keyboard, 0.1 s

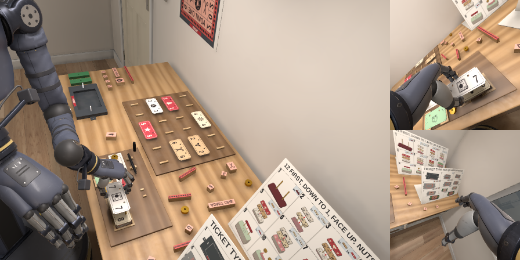R -201 475 314, 0 100 0, 92 0 -39, 96, tips 15 -12 123, 21 106 124, 4 106 125, -13 107 122, -28 104 102. L -172 790 623, 3 100 1, -91 3 -41, 47, tips 15 -14 124, 24 -76 125, 6 -76 125, -10 -42 56, -22 -42 51. Base. Camera 882, 6 64 77, 100 -10 0

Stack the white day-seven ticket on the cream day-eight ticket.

L> f2 x15
